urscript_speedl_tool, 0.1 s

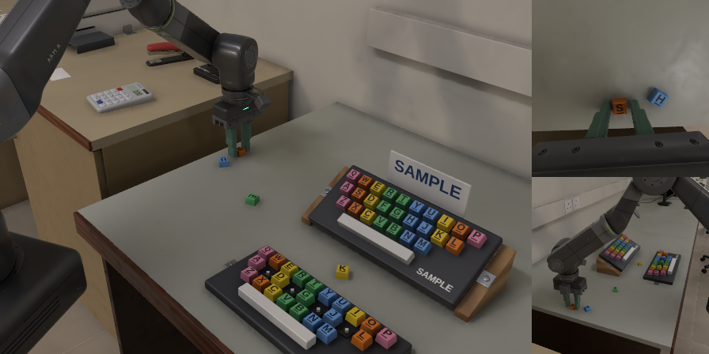R -60 636 1147, 0 100 0, -70 0 -71, 30. Base. Camera 654, 0 53 85, 100 0 0

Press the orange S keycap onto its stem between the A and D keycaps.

speedl(in_tool([-0.006, -0.003, 0.000, 0.00, 0.00, 0.00]), a=5)
rq_move(255)
set_base([0.000, 0.000, 0.00])
